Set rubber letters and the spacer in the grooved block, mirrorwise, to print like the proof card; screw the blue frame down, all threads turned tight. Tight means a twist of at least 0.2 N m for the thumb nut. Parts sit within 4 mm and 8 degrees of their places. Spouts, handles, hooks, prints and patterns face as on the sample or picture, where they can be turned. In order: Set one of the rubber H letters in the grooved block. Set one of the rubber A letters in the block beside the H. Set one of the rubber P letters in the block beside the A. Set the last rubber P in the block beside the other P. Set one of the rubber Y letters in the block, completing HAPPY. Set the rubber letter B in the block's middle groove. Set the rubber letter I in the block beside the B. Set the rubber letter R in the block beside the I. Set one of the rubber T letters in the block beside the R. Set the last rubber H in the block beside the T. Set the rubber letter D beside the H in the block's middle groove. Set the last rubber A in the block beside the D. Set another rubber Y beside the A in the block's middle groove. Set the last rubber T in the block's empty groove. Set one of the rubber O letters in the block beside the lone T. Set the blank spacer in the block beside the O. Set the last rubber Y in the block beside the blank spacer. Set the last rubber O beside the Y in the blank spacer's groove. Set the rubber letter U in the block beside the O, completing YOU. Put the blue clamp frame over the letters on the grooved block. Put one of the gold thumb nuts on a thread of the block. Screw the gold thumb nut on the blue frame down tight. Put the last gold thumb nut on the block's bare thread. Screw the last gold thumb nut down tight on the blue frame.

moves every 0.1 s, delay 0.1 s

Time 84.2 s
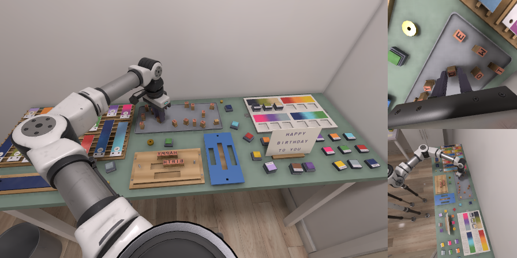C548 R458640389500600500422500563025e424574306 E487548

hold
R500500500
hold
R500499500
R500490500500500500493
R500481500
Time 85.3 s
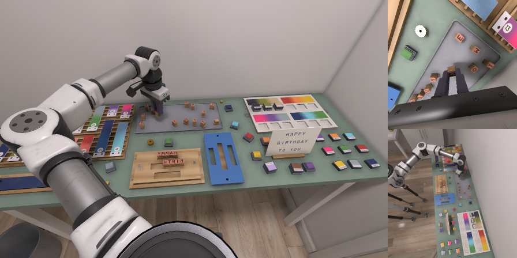C548 R458630387500600500420500560016e423568305 E487548

R504497467499462499500
R504497462499456499500
R505497460500453499500
R505499459500452500500
R505499460499452499500
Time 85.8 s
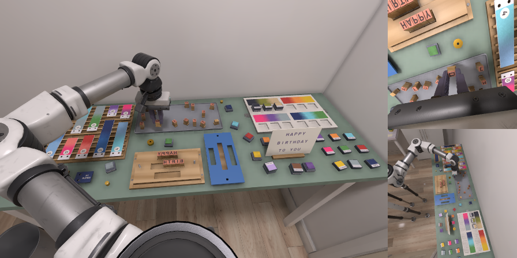C548 R460628370500600501400500495016e415564293 E487548

R505500460499452499500
R505500460499451500500
R505501459499451500500e492489473
R505501460500452499500
R505502461500454499500
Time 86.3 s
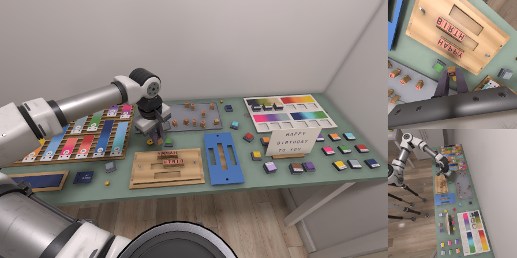C548 R463628348499600501442500418016e410557277 E487548

R505502464499457500500
R504502473499467500500
R502502483499479500500
R500502492499490500500
R500501498500497500500
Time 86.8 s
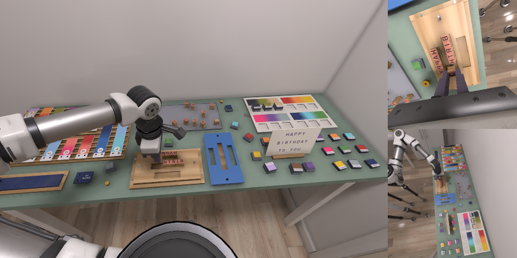C548 R465629332499600501506501400016e408551266 E487548

hold
hold
R500505500
R500510500
R500512500
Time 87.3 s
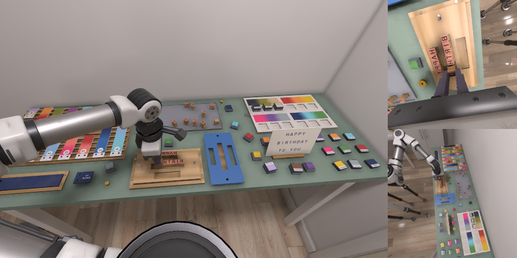C548 R465631332499600501509501400016e408551266 E487548

R501512500
R501510500
R500507500
R500506500
R501505500
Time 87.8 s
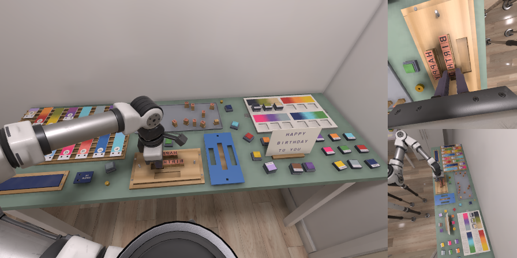C548 R465636332499600501508501400016e408554267 E487548

R501504500
R501503500
R500502500
hold
hold
R500501500500500500510
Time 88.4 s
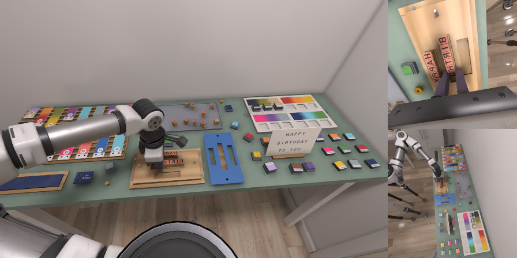C548 R466638332499600501508501400016e407555268 E487548

R500501500500500500509
hold
hold
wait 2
R500496500
R500489500
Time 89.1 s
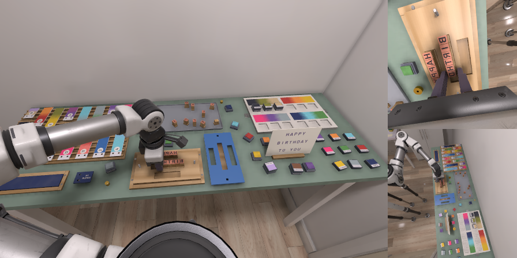C548 R466638332499600501508501400025e407555268 E487548

R500485501
R501485502
R504490505500504500500
R507495509500510500500
R512498516500520500500e503509521
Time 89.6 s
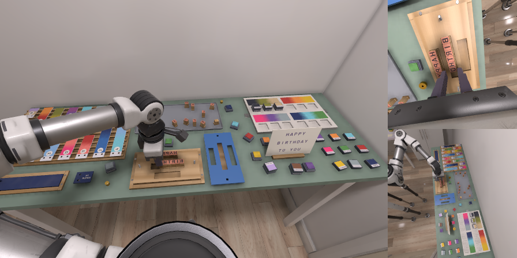C548 R467632333499600501506501400025e408552268 E487548

R519499525500533500500
R524500532500542500500
R526501534500545500500
R527501535500546500500
R527501535500547500500
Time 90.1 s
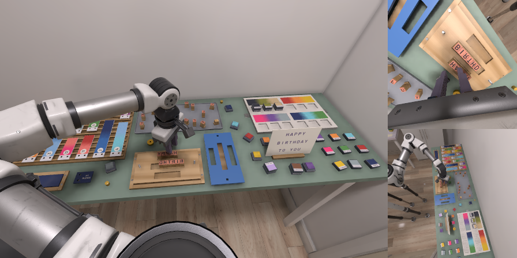C548 R477631346500600500447500415025e413557285 E487548

R528502535501548500500
R527502535501548500500
R527502535500547500500
R527503536500547500500
R527504535501546500500
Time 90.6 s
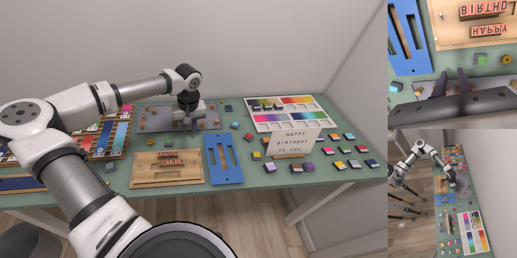C548 R492632366500600500401500487025e425563306 E487548

R526504533501545500500
R521503528501538500500
R514503519501526500500
R508502511500515500500
hold
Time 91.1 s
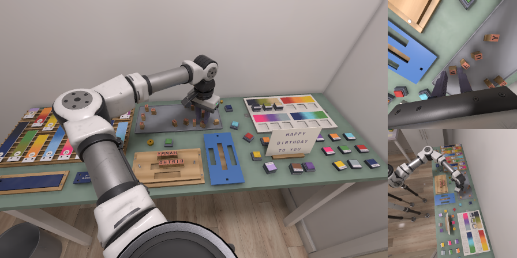C548 R504634381500600500417500556025e439568320 E487548

hold
hold
R500504501
R500509501
R500512500
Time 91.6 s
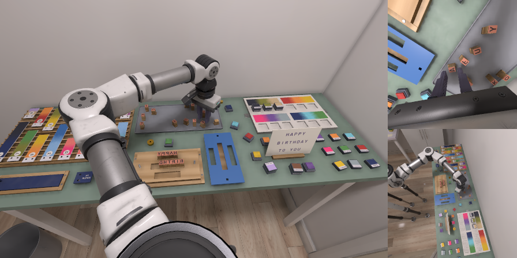C548 R504635383500600500420500561025e440569321 E487548

R500511500
R500508500
R500504500501499500484
hold
R500500500500500500500
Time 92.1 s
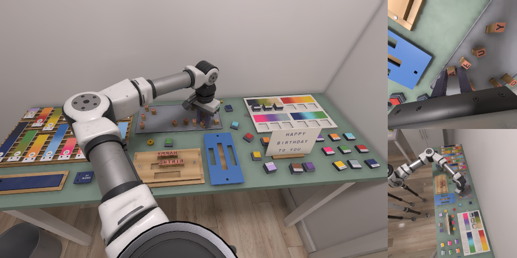C548 R505640383500600500420500560025e440571321 E487548

hold
hold
hold
R500499500500500500493
R500491500
R500481500
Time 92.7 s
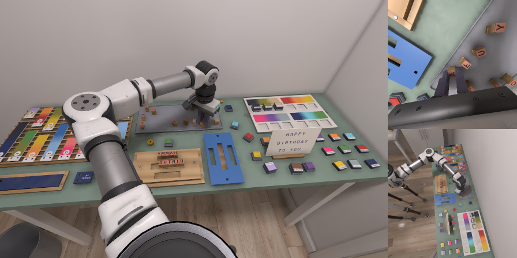C548 R505639383500600500420500560016e440571321 E487548

R499477499
R497478497500499500500
R493486493500492500500
R489494486500483500500
R480497476500469499500e477495480
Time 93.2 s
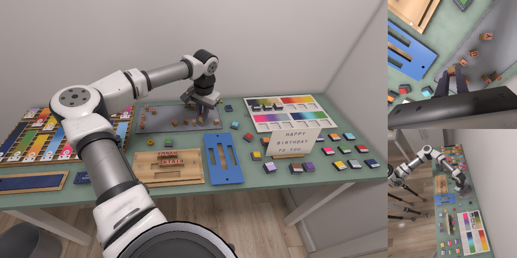C548 R502629380500600500415500553016e439566319 E487548

R471496466500456499500e468494470
R466496460499448499500
R465498458499445500500
R465499457499444500500
R464500457499444500500
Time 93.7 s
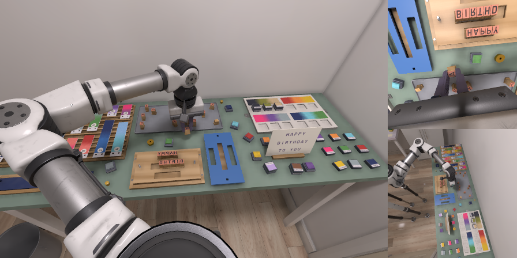C548 R486628361500600501405500469016e422561302 E487548

R464500458499444500500
R464501458499444500500
R466502459500446500500
R468503462500450500500e487491450
R476503471499463500500e492495463
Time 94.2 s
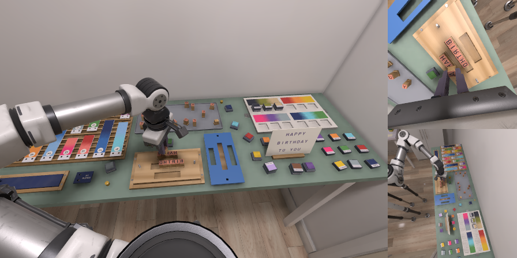C548 R467628338499600502477501403016e410552274 E487548

R485503482499476500500
R493502492499488500500
hold
hold
hold
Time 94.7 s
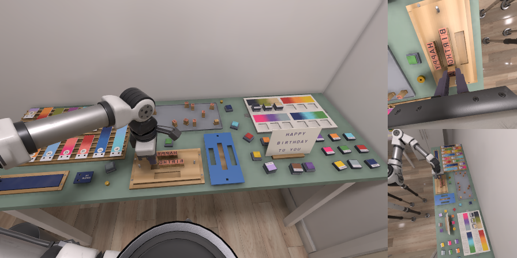C548 R462629331499600500509500400016e408550263 E487548

R500505500
R500510500
R501512500
R501512500
R500510500
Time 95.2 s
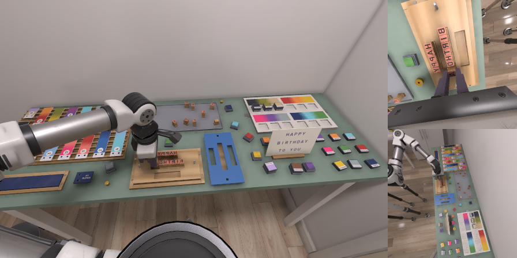C548 R462633331499600500508500400016e407552264 E487548

R500507500
R500505500
R501505500
R501505501
R501504500
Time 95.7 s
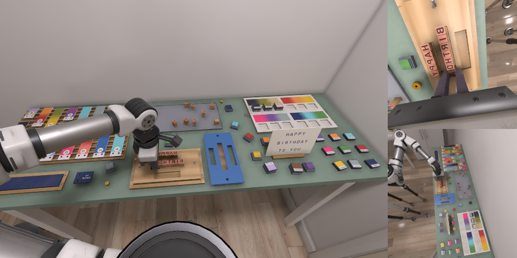C548 R462637331499600500508500400016e407554265 E487548

hold
hold
R500500500
hold
hold
hold
R500500500500500500512
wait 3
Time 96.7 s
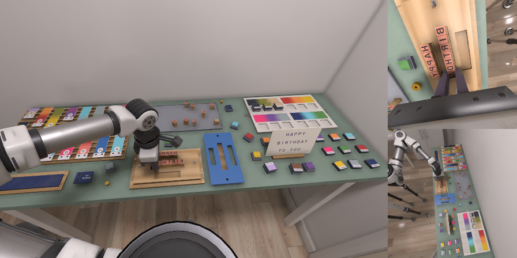C548 R462638331499600500508500400017e407554265 E487548

hold
hold
R500498500
R500492500
R500487501
R500485502
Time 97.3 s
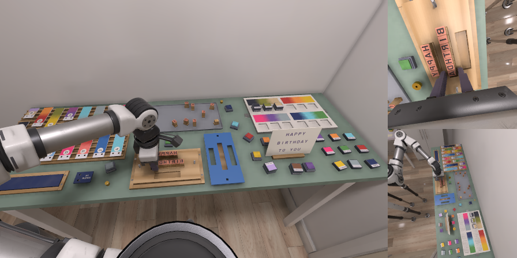C548 R462636331499600500508500400028e407553265 E487548

R501488505500499500500
R503493511500497500500
R505498521500494500500
R508500535500489500500
R511501545500486500500
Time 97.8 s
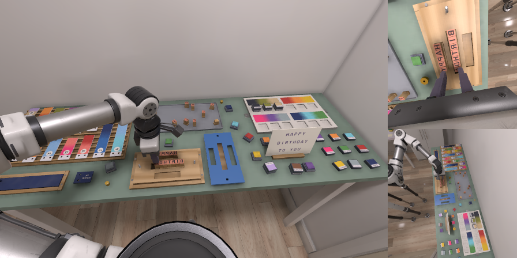C548 R463631337499600500513500401028e409551269 E487548

R513501551500484500500
R513502552500483500500
R513503553501483500500
R513504552501484500500
R512504551501484500500
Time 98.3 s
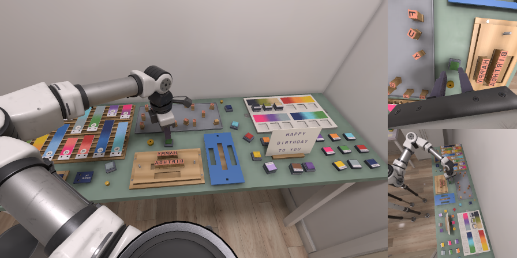C548 R470632363500600500541500409028e418553293 E487548

R511504545501486500500
R508504532501490500500e516511523
R504503518501494500500
R501501508
hold
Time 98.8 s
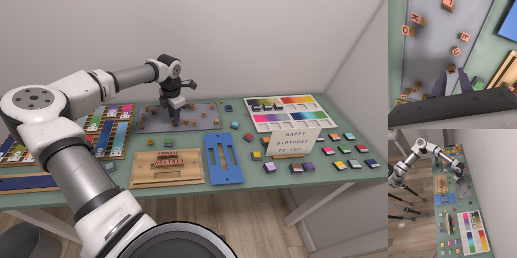C548 R475634383500600500560500420028e429558308 E487548

R500500500500500500500
hold
R500502500500499500500
R501506500500498500500
R501510499500497500500
R500512499
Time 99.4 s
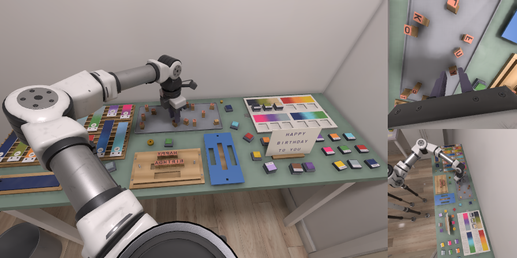C548 R475636384500600500562500422028e429559309 E487548

R500511500
R500507500
R500503500500500500481
R500501500
hold
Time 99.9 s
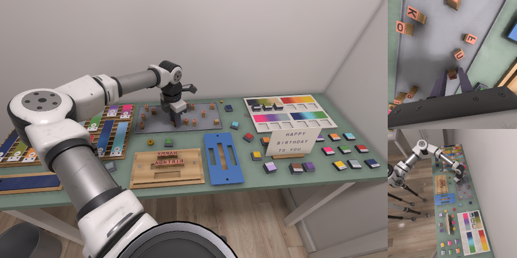C548 R475640383500600500563500423028e429561309 E487548

hold
hold
hold
R500496500
R500487500500500500493
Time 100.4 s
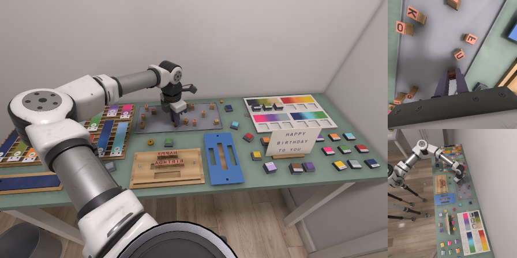C548 R475640383500600500563500423016e429561309 E487548

R500480499
R499477498
R498481497500502500500
R498489494500509500500
R497496490500520500500
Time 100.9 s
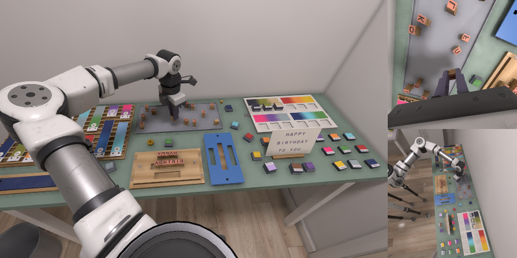C548 R475630382500600500561500421016e429556307 E487548

R495498484500534500500
R493498478500544500500
R492498475499550500500
R492498475499552500500
R492498475500552500500
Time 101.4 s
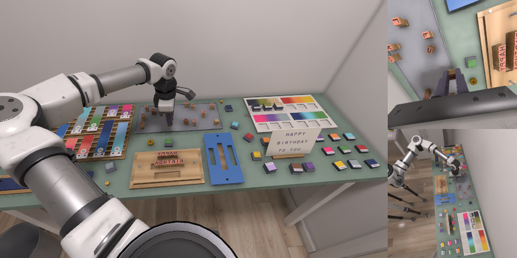C548 R471628372500600500492500400016e422556300 E487548

R492498475500552500500e484508479
R492499475499553500500
R492500475499553500500
R492500475500553500500
R492500475500552500500
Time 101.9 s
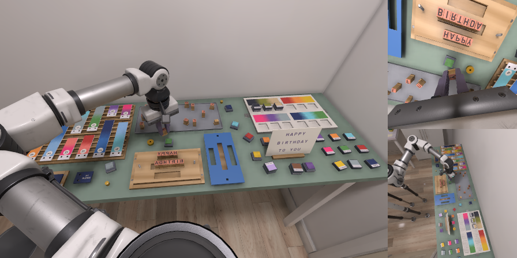C548 R467628358500600500412500452016e414560289 E487548

R492500475500552500500
R492500475499553500500
R492501475499553500500
R492501475500553500500
R492501475500553500500e491512476
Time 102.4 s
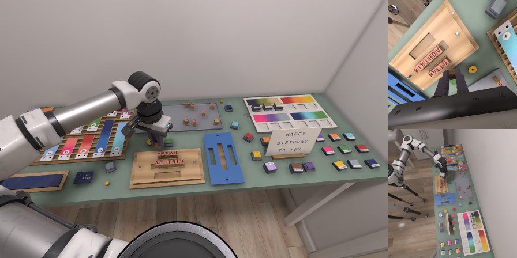C548 R463628345499600500411500547016e408563276 E487548

R492502475500552500500
R493502476500550500500
R494502480500544500500
R495502485499532500500
R497502491499519500500
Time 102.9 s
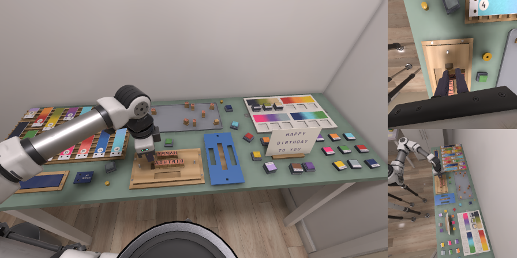C548 R459629333500600501480499598016e403569263 E487548

R499501496500508500500
hold
hold
R500505501
R499510501
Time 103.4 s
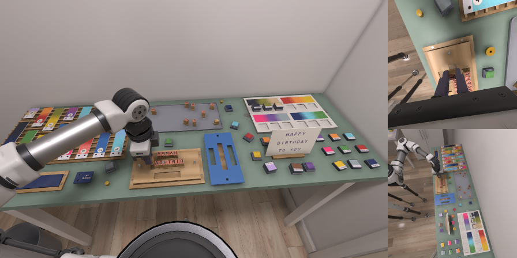C548 R458629331500600501492499600016e403570260 E487548

R500513500
R501512500
R501510500
R501507500
R500505500
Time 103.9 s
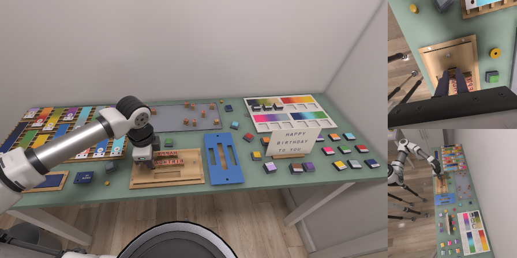C548 R458635331500600501491499600016e403572261 E487548

R500505500
R500505500
R500504500
R500503501
hold
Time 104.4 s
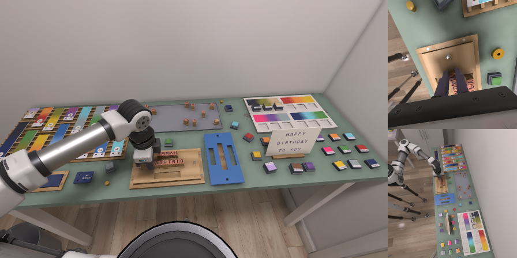C548 R458638331500600501491499600016e403573261 E487548

hold
R500500500500500500510
R500500500500500500509
hold
hold
R500497500
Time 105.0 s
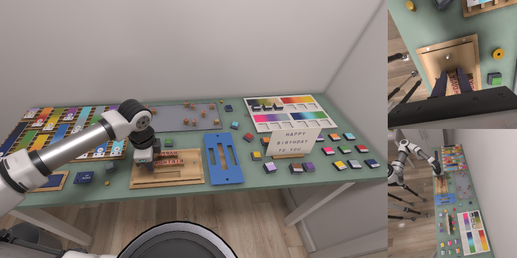C548 R458638331500600500491500600026e403573261 E487548

R500490500
R500485501
R500485502
R498490507
R497495515
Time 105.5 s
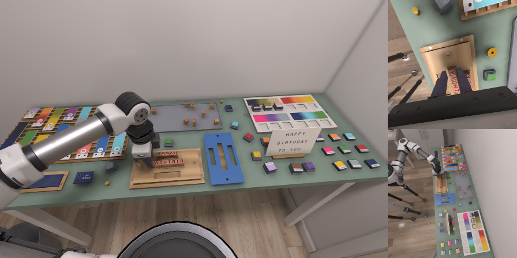C548 R458632332500600500492499600025e403571261 E487548

R494498529500499500500
R490500545500498500500
R487501556500498500500
R487501561501498500500
R486501563501498501500
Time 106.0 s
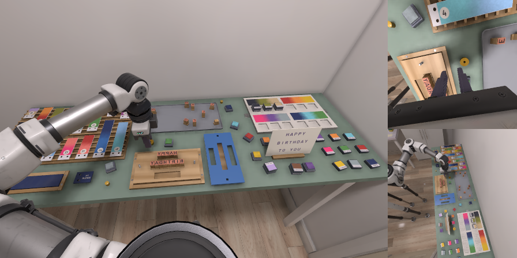C548 R453631353500600500489500599025e406570274 E487548

R486501564501498501500
R486502565501498500500
R486504565501498500500
R486504563501498501500
R487504561501498501500
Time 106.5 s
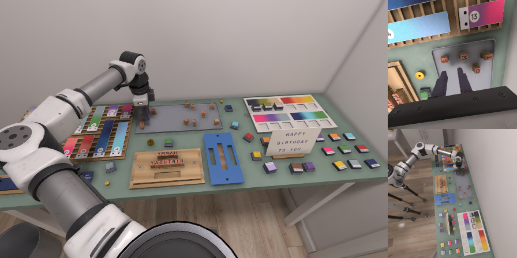C548 R446632387501600500485500599025e418572299 E487548

R489504551
R492503536
R495502520501499501500
R498501508
hold
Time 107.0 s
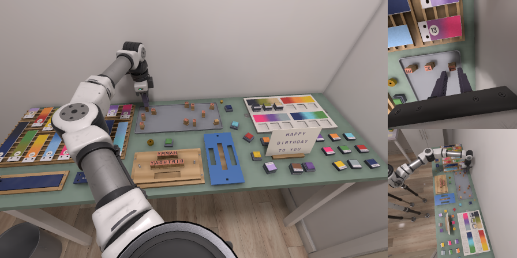C548 R442634407500600500483500599025e435575317 E487548

R499500500
hold
hold
R500505500
R500509499
